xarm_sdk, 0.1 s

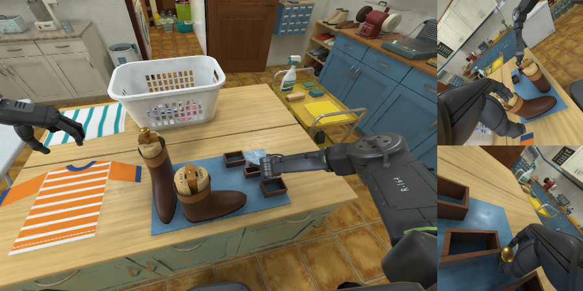R 551 -269 35, 0 0 -100, 80 -60 0, 15, tips 13 20 104, 13 59 105, 5 36 58, -8 34 52, -17 33 47. L 434 319 420, -1 0 -100, -38 93 0, 52, tips 13 -7 105, 20 -72 105, 6 -72 105, -8 -34 55, -18 -33 50. Base. Head -6 48. Camera 133 -7 715, 66 -7 -74, -10 -100 0
right.set_servo_cartesian([551.5, -268.6, 34.5, 180.0, 0.1, 52.9])
right.set_gripper_position(155)
right.move_thumb(12.9, 20.2, 104.3)
right.move_index(13.4, 58.6, 105.3)
right.move_middle(5.1, 36.4, 57.7)
right.move_ring(-7.9, 33.7, 52.0)
right.move_little(-17.4, 32.9, 46.9)
left.set_servo_cartesian([433.8, 318.9, 419.6, 179.7, -0.3, -158.0])
left.set_gripper_position(548)
left.move_thumb(12.7, -7.1, 104.6)
left.move_index(19.7, -71.9, 105.4)
left.move_middle(5.6, -71.5, 105.2)
left.move_ring(-8.1, -33.7, 55.5)
left.move_little(-18.3, -32.7, 49.9)
base.move(0.0, 0.0, 0.0)
head.move(-5.7, 48.0)

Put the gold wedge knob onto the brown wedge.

right.set_servo_cartesian([551.5, -267.9, 38.5, 180.0, 0.1, 52.9])
right.set_gripper_position(3)
right.move_thumb(13.9, 34.8, 100.3)
right.move_index(15.2, 43.6, 101.3)
right.move_middle(5.1, 36.4, 56.1)
right.move_ring(-7.9, 33.7, 50.6)
right.move_little(-16.9, 32.9, 45.0)
left.set_servo_cartesian([433.7, 318.7, 419.6, 179.7, -0.3, -158.0])
left.set_gripper_position(553)
left.move_thumb(12.8, -7.1, 104.6)
left.move_index(19.6, -72.0, 105.4)
left.move_middle(5.5, -72.0, 105.1)
left.move_ring(-8.1, -33.8, 55.0)
left.move_little(-18.2, -32.6, 49.9)
base.move(0.0, 0.1, 0.0)
head.move(-5.6, 47.9)
